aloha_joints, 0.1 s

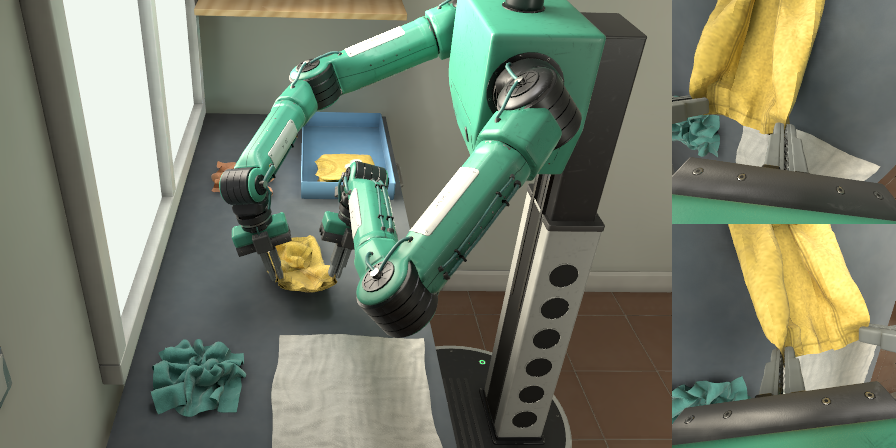R joints 69 -6 -93 62 -90 81 -29, 522 167 902, -29 9 -95, -95 -13 28, 4. L joints 51 40 -89 129 36 -98 3, 398 157 903, 26 15 -95, -96 -7 -28, 2. Torso joints 756. Base. Camera 460 1300 1782, -4 -83 -55, -100 3 3
[0.891, 0.705, -1.561, 2.258, 0.621, -1.714, 0.054, 0.02, 1.210, -0.104, -1.630, 1.087, -1.571, 1.414, -0.508, 0.03, 0.756, 0.000, 0.000, 0.000]

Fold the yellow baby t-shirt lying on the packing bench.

[0.914, 0.695, -1.549, 2.279, 0.660, -1.776, 0.055, 0.00, 1.224, -0.088, -1.611, 1.127, -1.564, 1.405, -0.496, 0.00, 0.756, 0.000, 0.000, 0.000]
